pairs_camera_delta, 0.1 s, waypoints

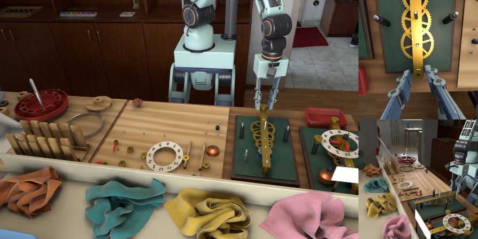R 308 -58 1002, 6 79 61, -100 6 1, 32. Base. Camera 681, -6 -79 -61

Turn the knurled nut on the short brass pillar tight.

position x=+1 y=-1 z=-1 rotation rx=-2.8 ry=-40.7 rz=-31.5 grip=+1 | base forward=+0 left=+0 turn_left=+0.0
